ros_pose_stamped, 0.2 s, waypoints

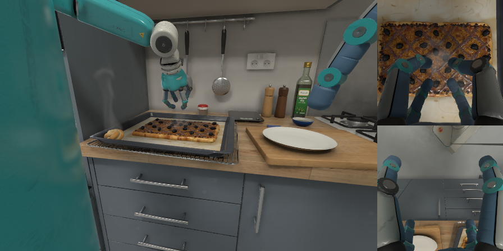R 285 55 216, 0 0 -100, 0 100 0, 126, tips 0 -73 123, 72 0 123, 0 72 123, -72 0 123. L 427 582 138, 39 35 -85, 92 -12 37, 35, tips 0 24 123, 24 0 123, 0 -24 123, -24 0 123. Camera 128 78 231, 53 79 -29, 83 -56 0
right_pose: {position: {x: 0.2851, y: 0.0551, z: 0.2162}, orientation: {x: 0.000, y: -1.000, z: 0.000, w: 0.001}}
right_gripper: {position: 0.1261}
right_thumb: {thumb_x: 0.0000, thumb_y: -0.0725, thumb_z: 0.1232}
right_index: {index_x: 0.0724, index_y: 0.0000, index_z: 0.1233}
right_middle: {middle_x: 0.0000, middle_y: 0.0724, middle_z: 0.1233}
right_ring: {ring_x: -0.0724, ring_y: 0.0000, ring_z: 0.1233}
left_pose: {position: {x: 0.4272, y: 0.5820, z: 0.1380}, orientation: {x: 0.699, y: 0.662, z: 0.273, w: 0.009}}
left_gripper: {position: 0.0345}
left_thumb: {thumb_x: 0.0000, thumb_y: 0.0241, thumb_z: 0.1228}
left_index: {index_x: 0.0240, index_y: 0.0000, index_z: 0.1233}
left_middle: {middle_x: 0.0000, middle_y: -0.0238, middle_z: 0.1226}
left_ring: {ring_x: -0.0238, ring_y: 0.0000, ring_z: 0.1235}

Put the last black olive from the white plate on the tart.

right_pose: {position: {x: 0.2850, y: 0.0551, z: 0.2162}, orientation: {x: 0.000, y: -1.000, z: 0.000, w: 0.000}}
left_pose: {position: {x: 0.3969, y: 0.5696, z: 0.1629}, orientation: {x: 0.703, y: 0.648, z: 0.293, w: 0.011}}
left_gripper: {position: 0.0344}
left_index: {index_x: 0.0239, index_y: 0.0000, index_z: 0.1233}
left_middle: {middle_x: 0.0000, middle_y: -0.0246, middle_z: 0.1226}
left_ring: {ring_x: -0.0237, ring_y: 0.0000, ring_z: 0.1235}
